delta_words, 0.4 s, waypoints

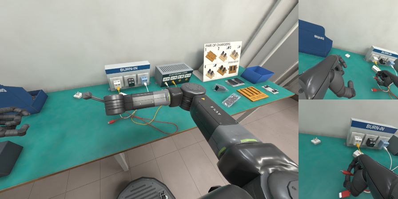R -204 444 347, -42 91 2, 4 0 100, 1, tips 18 35 106, 19 56 108, 6 45 63, -10 41 57, -22 41 51. L -395 311 191, 62 61 49, 62 0 -78, 29, tips 16 -17 107, 16 -77 108, 7 -44 74, -10 -40 66, -21 -40 60. Base. Head -19 39. Camera 501, 3 71 70, 100 -4 0

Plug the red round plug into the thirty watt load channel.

R right 100 up 24 away 48 cw 12 close 1t501508496i501492496m500500500r500502499l500500500 L right 0 tipaway 0t499500500i500500500m500500500r500500500l500500500 B500499500
